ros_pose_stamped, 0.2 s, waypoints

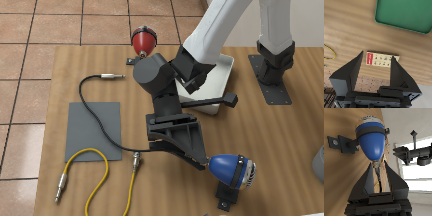R 320 13 80, -9 97 -21, 11 22 97, 33. L 398 294 112, -2 -2 -100, -2 100 -2, 75. Camera 493 394 663, -14 -66 -74, -99 11 9
right_pose: {position: {x: 0.3200, y: 0.0127, z: 0.0796}, orientation: {x: -0.014, y: -0.778, z: -0.625, w: 0.069}}
right_gripper: {position: 0.0329}
left_pose: {position: {x: 0.3975, y: 0.2935, z: 0.1125}, orientation: {x: 0.007, y: -1.000, z: 0.012, w: 0.009}}
left_gripper: {position: 0.0750}

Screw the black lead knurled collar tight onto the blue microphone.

right_pose: {position: {x: 0.3199, y: 0.0126, z: 0.0770}, orientation: {x: -0.018, y: -0.778, z: -0.623, w: 0.075}}
right_gripper: {position: 0.0156}
left_pose: {position: {x: 0.3976, y: 0.2935, z: 0.1123}, orientation: {x: 0.007, y: -1.000, z: 0.012, w: 0.009}}
